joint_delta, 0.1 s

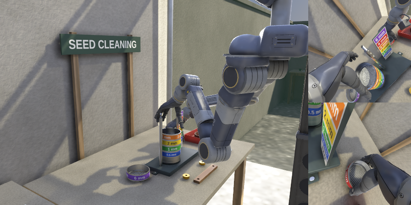R joints 51 55 -88 60 81 -43 -38, 580 -244 23, 0 0 -100, 77 64 0, 96, tips 15 -9 124, 21 105 124, 4 102 125, -12 100 122, -28 99 105. L joints -29 27 -5 106 -10 -96 14, 460 -13 202, 1 1 -100, -96 27 -1, 96, tips 15 21 119, 21 -115 120, 4 -112 122, -13 -113 118, -28 -111 98. Torso joints 610. Base. Camera -139 1008 561, 55 -81 -21, -83 -56 0

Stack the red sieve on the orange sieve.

R499499501498501501498485t501544501i499473505m501479499r500491501l500498501 L501574502511504416485500t501500499i500502501m501500500r500500500l500500500 B500500500
